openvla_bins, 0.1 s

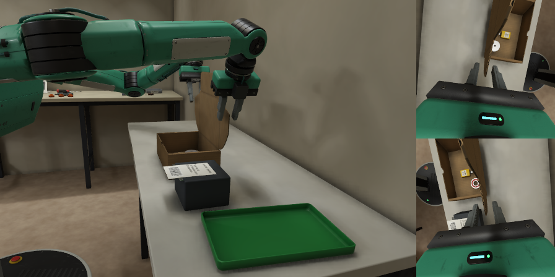R 53 -63 754, -16 77 62, 95 -5 30, 32. L -42 -149 1044, 9 98 -15, -95 5 -30, 30. Base. Camera 1156, 3 -96 -27

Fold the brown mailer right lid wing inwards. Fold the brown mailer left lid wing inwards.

128 128 128 128 128 128 0 128 128 128 128 128 128 0 128 128 128
